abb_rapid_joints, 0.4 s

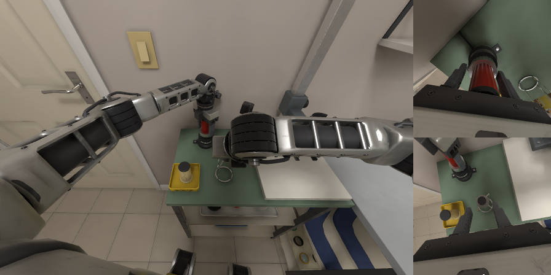R joints 80 20 -87 126 -130 97 90, 384 -1 182, 51 10 -85, 19 -98 0, 46. L joints 74 13 -75 52 -109 89 -4, 575 113 87, 0 0 -100, -65 -76 0, 68. Torso joints 411. Base. Head 11 45. Camera 119 16 506, 69 14 -71, 20 -98 0
T_ROB_R: MoveAbsJ [79.6,19.7,-86.6,125.5,-129.8,97.0,90.3], vmax, fine, tool0;
T_ROB_R: g_MoveTo 45.8;
T_ROB_L: MoveAbsJ [73.7,13.2,-74.7,52.1,-109.4,89.1,-3.9], vmax, fine, tool0;
T_ROB_L: g_MoveTo 68.2;
Set_torso [411.1];
Set_base [0.0,0.0,0.0];
Set_head [11.5,45.5];

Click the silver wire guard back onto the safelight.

T_ROB_L: MoveAbsJ [73.7,13.1,-74.7,52.0,-109.4,89.1,-3.8], vmax, fine, tool0;
T_ROB_L: g_MoveTo 46.7;
Set_head [11.5,45.3];
